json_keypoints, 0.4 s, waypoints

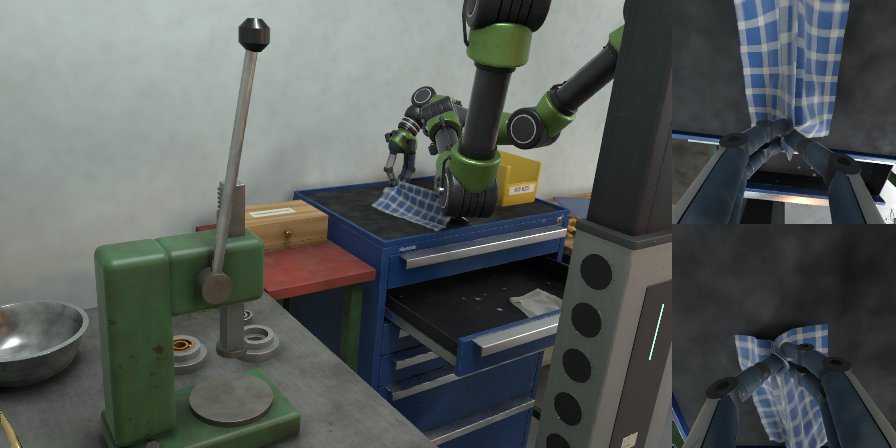R 665 -38 1028, 2 3 -100, 5 -100 -3, 0, tips 0 -9 145, 12 5 147, -12 3 147. L 459 -46 1035, 5 1 -100, 5 -100 -1, 0, tips 0 8 145, 12 -3 147, -12 -4 146. Base. Camera -721 1038 1489, 80 -50 -33, -52 -85 6
{"right": {"points": [662.5, -41.7, 1147.8, 664.3, -27.9, 1028.1, 665.2, -47.9, 1027.5], "thumb": [0.0, -9.1, 145.1], "index": [11.5, 4.5, 146.8], "middle": [-11.5, 3.2, 147.0]}, "left": {"points": [453.3, -47.4, 1154.9, 459.3, -56.0, 1034.9, 458.3, -36.0, 1035.1], "thumb": [0.0, 8.0, 145.1], "index": [11.5, -2.6, 146.9], "middle": [-11.5, -4.2, 146.3]}, "base": [0.0, 0.0, 0.000]}

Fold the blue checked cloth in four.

{"right": {"points": [660.2, -46.1, 1186.1, 665.8, -27.6, 1067.3, 666.3, -47.6, 1065.9], "thumb": [0.0, 17.2, 130.0], "index": [11.5, -16.9, 135.3], "middle": [-11.5, -17.7, 135.5]}, "left": {"points": [447.5, -43.9, 1196.5, 461.5, -50.2, 1077.1, 461.0, -30.2, 1077.6], "thumb": [0.0, -18.8, 129.2], "index": [11.5, 18.5, 134.8], "middle": [-11.5, 16.6, 135.3]}, "base": [0.1, -0.1, 0.000]}
